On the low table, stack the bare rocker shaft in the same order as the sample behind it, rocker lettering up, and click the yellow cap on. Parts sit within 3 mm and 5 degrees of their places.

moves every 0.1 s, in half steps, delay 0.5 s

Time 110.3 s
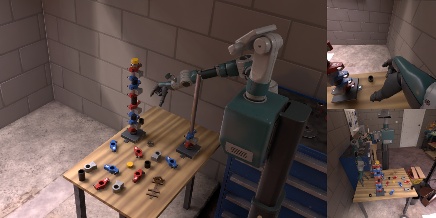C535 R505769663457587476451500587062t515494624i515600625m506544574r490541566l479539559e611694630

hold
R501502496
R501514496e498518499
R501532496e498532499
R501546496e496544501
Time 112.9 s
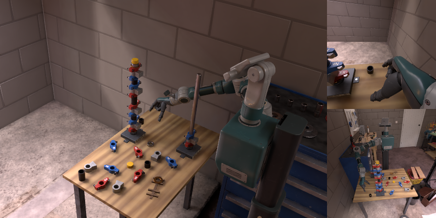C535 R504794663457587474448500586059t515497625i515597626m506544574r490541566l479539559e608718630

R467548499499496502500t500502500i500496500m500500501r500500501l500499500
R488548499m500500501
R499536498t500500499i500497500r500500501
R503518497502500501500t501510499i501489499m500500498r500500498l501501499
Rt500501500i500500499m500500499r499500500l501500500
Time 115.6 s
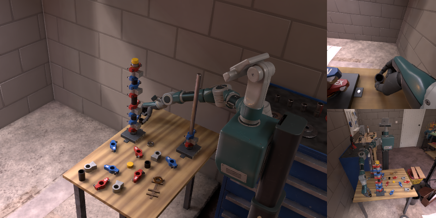C535 R486806666461587469438500578014t515526624i515566625m507544572r490540564l479539558e587732624

R503454495500496500500
R514428485500492500500i503480493m500500497r500501497l500501498e534454521
R525408476500488500500e549440526
R535400468500486500500m500500497l500501498
R541400461500486500500m500501498r499501499
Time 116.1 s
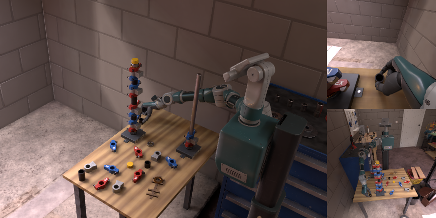C535 R486805666461586468437500578014t515526624i515565626m507544568r490540560l479540554e588732624

R545404456500488500500
R545404456500488500500
R547406457501484498500r500501499l500501499
R548406459501482498500
R550406462498480499500e555472496
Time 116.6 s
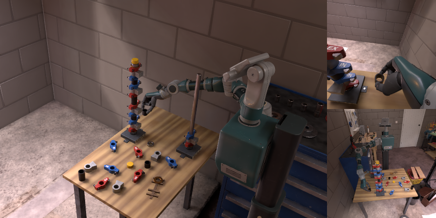C535 R493783660464587465430500572014t515526624i515565626m507544564r490541557l478541551e602717630

R551408464498478499500e553474494
R553406465500474500500e545480493
R552406468500470500500e535486493
R551406470498466499500e524486494
R553406473498462499500e516486496
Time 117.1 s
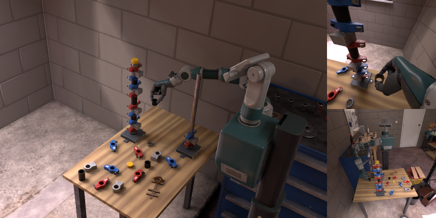C535 R507756649470587460420500560014t515526624i515565626m507545563r490543556l478542550e620708630

R553406473500462500500e511486497
R551408472500460500500e502486499
R550408468500460500500e498482499
R551408466500462500500
R550408462498464499500
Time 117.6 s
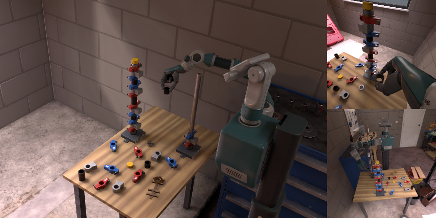C535 R522731642483587453406500535014t515526624i515565626m507545563r490543556l478542550e629703628

R549408457499464498500
R546410450500464500500
R545412448500466500500
R543424449498470499500
R536438452498472499500
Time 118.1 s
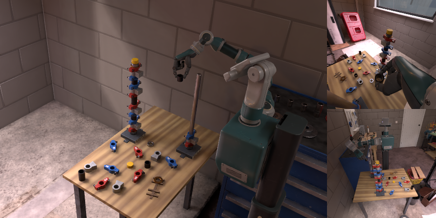C535 R536708633499587450400500502014t515526624i515565626m507545563r490543556l478542550e630699628

R526462457501478498500
R516480465501486498500
R508492477
hold
hold
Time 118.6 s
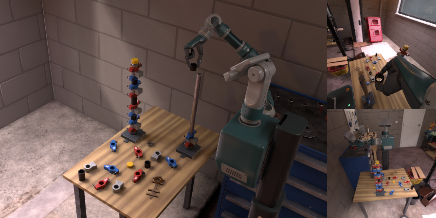C535 R546690622511587451403500477014t515526624i515565626m507545563r490543556l478542550e627694628

hold
R501500496500498500500
Re502496499
hold
hold
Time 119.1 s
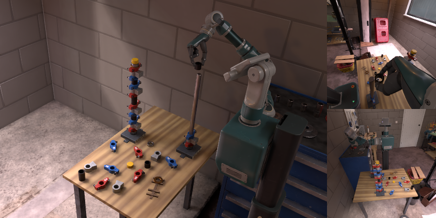C535 R549687618515587452404500471014t515526624i515565626m507545563r490543556l478542550e626693628

R502498484
R505500472499500502500
R507502465
R509506467
R504506476498500499500
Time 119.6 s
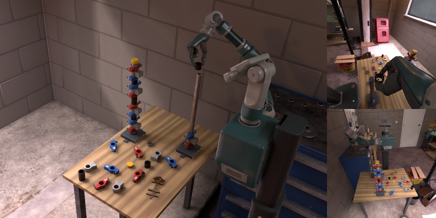C535 R549687618515587452405500470014t515526624i515565626m507545563r490543556l478542550e627693628

R502504486
R502506494
R501508496
R501512496
R501516496
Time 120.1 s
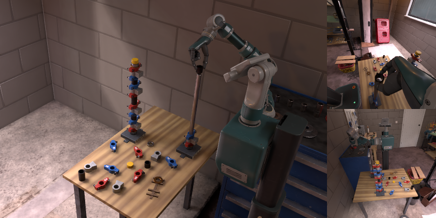C535 R550688611515586452405500470014t515526624i515565626m507545563r490543556l478542550e630694627

R501530496499498502500
R499546496500494500500
R499570496500486500500
R497592495502482501500
R499602496502480501500
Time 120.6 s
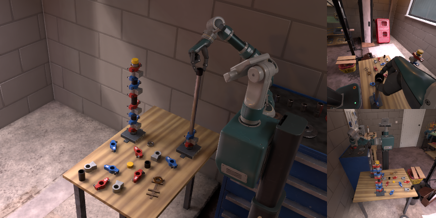C535 R550692611515586451405500470014t515526624i515565626m507545563r490543556l478542550e632695627

R499602496500480500500e507516498
R497602495500480500500e500510500
R499600496500480500500e499516502
R499602496502482501500
R497602495502484501500
